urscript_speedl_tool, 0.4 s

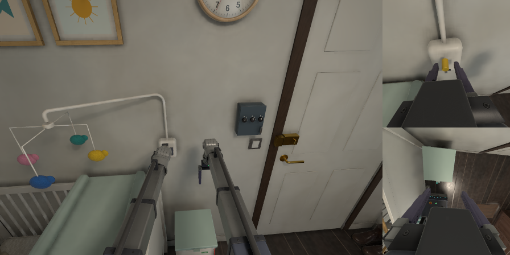R 88 735 738, 0 100 0, 100 0 8, 80. L -146 610 868, -7 48 87, 100 0 7, 40. Camera 1770, 0 47 88, 100 1 0

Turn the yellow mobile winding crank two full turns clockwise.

speedl(in_tool([0.002, -0.002, 0.000, 0.00, 0.00, 0.00]), a=5) # right
rq_move(0) # right
speedl(in_tool([-0.051, 0.000, -0.091, 0.01, 0.00, 0.01]), a=5) # left
rq_move(1) # left
